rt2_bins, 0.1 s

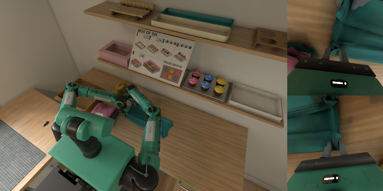R 642 180 15, 1 -6 -100, 0 100 -6, 26. L 519 188 16, 10 -6 -99, 0 -100 6, 27. Base. Camera -44 -307 1091, 58 32 -75, 49 -87 0

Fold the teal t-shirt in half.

0 128 127 128 128 128 128 204 127 127 128 129 127 128 205 128 128 128
